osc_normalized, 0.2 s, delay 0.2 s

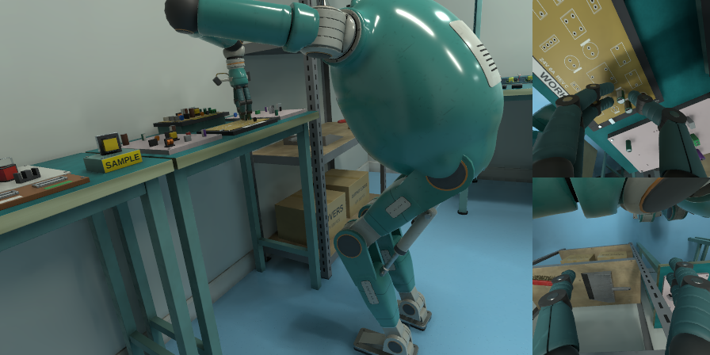R 220 -283 1036, 1 -1 -100, 0 100 -1, 126, tips 0 -75 146, 12 74 147, -12 74 147. L 447 175 840, 1 -3 -100, 87 -50 2, 19, tips 0 18 146, 12 -18 147, -12 -18 147. Base. Camera -321 1001 949, 62 -73 -29, -78 -61 -12

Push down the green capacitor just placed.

[0.000, 0.000, 0.000, 0.000, 0.000, 0.000, -1.00, 0.000, 0.000, 0.000, 0.000, 0.000, 0.000, 0.000, 0.000, 0.000, -0.057, 0.014, 0.045, 0.014, 0.005, -0.050, 0.69, 0.000, 0.000, 0.000, 0.000, 0.000, 0.000, 0.000, 0.000, 0.000, 0.000, 0.000, 0.000]
